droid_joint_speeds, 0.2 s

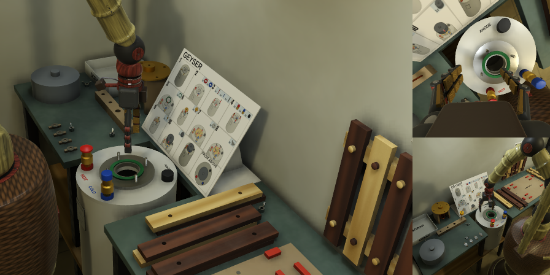R joints -15 3 39 109 -1 28 41, 444 110 108, 0 -1 -100, -42 -91 1, 99. Torso joints 262. Base. Camera 5 -1181 986, 40 75 -54, 90 -43 7

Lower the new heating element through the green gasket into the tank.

[-0.36, 0.19, -0.19, -0.35, -0.06, 0.35, 0.42, 0.53, 0.000, 0.000, 0.000, 0.00]
